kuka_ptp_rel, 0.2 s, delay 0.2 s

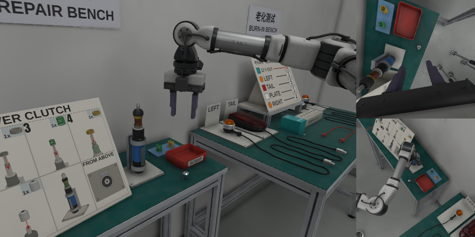R joints 43 98 -83 96 -84 96 94, 773 42 980, 3 -2 -100, -65 -76 0, 50. Torso joints 628. Camera 155 354 1204, 85 -41 -33, -42 -91 4

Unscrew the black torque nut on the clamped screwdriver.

PTP_REL {A1 -7.53, A2 2.28, A3 -1.50, A4 -9.15, A5 1.07, A6 0.55, A7 13.53}
